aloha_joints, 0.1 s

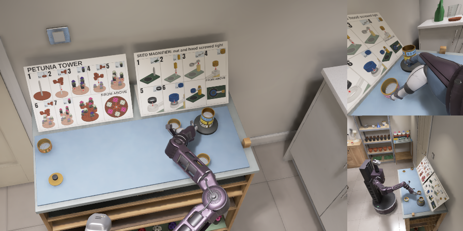R joints 117 49 -117 93 -132 62 -35, 665 -268 95, 72 30 -63, 38 -92 0, 81, tips 13 -8 104, 20 87 105, 5 87 105, -8 33 55, -18 33 50. Torso joints 460. Base. Camera -326 -176 1551, 58 -3 -81, 1 -100 5
[2.041, 0.848, -2.038, 1.629, -2.308, 1.081, -0.613, 1.00, 0.013, -0.008, 0.104, 0.020, 0.087, 0.105, 0.005, 0.087, 0.105, -0.008, 0.033, 0.055, -0.018, 0.033, 0.050, 0.460, 0.000, 0.000, 0.000]

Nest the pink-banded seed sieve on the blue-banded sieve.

[2.016, 0.819, -2.039, 1.609, -2.321, 1.064, -0.594, 1.00, 0.013, -0.008, 0.104, 0.020, 0.087, 0.105, 0.005, 0.087, 0.105, -0.008, 0.033, 0.054, -0.018, 0.033, 0.050, 0.460, 0.000, 0.000, 0.000]
